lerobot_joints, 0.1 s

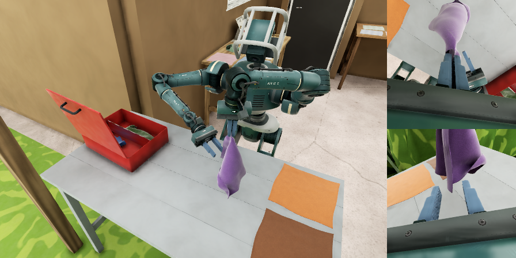R joints 94 44 -108 115 21 -3 66, 471 23 170, 35 89 -28, 93 -37 0, 37. L joints 129 15 -111 65 128 -98 73, 510 93 328, 0 -1 -100, 47 -88 1, 2. Torso joints 359. Base. Camera 1115 339 833, -66 -45 -60, -55 84 -2
{"right_j1.pos": 94.4, "right_j2.pos": 44.1, "right_j3.pos": -108.0, "right_j4.pos": 115.4, "right_j5.pos": 20.7, "right_j6.pos": -3.1, "right_j7.pos": 66.4, "right_grip.pos": 33, "left_j1.pos": 129.2, "left_j2.pos": 15.3, "left_j3.pos": -111.3, "left_j4.pos": 64.7, "left_j5.pos": 128.1, "left_j6.pos": -97.9, "left_j7.pos": 73.2, "left_grip.pos": 2, "t1.pos": 358.6, "forward.pos": 0.0, "left.pos": 0.0, "turn_left.pos": 0.0}

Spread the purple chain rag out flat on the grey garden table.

{"right_j1.pos": 92.2, "right_j2.pos": 41.1, "right_j3.pos": -106.2, "right_j4.pos": 113.3, "right_j5.pos": 20.3, "right_j6.pos": -4.5, "right_j7.pos": 66.1, "right_grip.pos": 33, "left_j1.pos": 129.2, "left_j2.pos": 15.3, "left_j3.pos": -111.3, "left_j4.pos": 64.7, "left_j5.pos": 128.2, "left_j6.pos": -97.9, "left_j7.pos": 73.3, "left_grip.pos": 3, "t1.pos": 358.6, "forward.pos": 0.0, "left.pos": -0.2, "turn_left.pos": 0.0}
